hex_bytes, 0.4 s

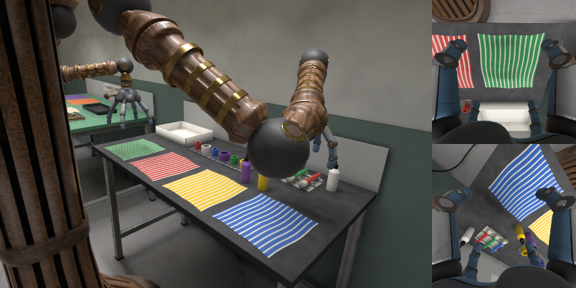R 282 306 793, 0 100 0, -67 0 74, 178, tips 0 -99 179, 99 0 179, 0 99 179, -99 0 179. L -450 359 1360, 0 100 0, -100 0 1, 195, tips 0 110 179, 110 0 179, 0 -110 179, -110 0 179. Base. Camera 529, 1 33 94, 100 -2 0

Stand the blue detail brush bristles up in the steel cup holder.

69D92D8308067F994038080085B8027488008028007488028B8800802800800800800800800000800800800800800800800800800800800800800800800
